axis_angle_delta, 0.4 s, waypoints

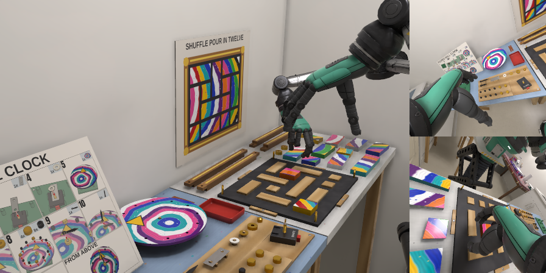R 453 -294 70, 2 1 -100, -71 70 0, 55, tips 16 12 124, 23 82 125, 6 81 125, -10 40 66, -21 39 60. L 377 309 337, 0 0 -100, -100 0 0, 96, tips 15 12 123, 21 -106 124, 4 -106 125, -13 -107 122, -28 -104 102. Base. Camera 364 1119 574, 26 -91 -32, -96 -28 1

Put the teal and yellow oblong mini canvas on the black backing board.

right position: 2.0 -12.8 -1.9; rotation: -0.03 0.01 1.00 27.7; gripper: 5.4; thumb: 0.0 0.0 0.0; index: 0.0 0.0 0.0; middle: 0.0 0.0 0.0; ring: 0.0 0.0 0.0; little: 0.0 0.0 0.0
left position: 0.0 0.0 0.0
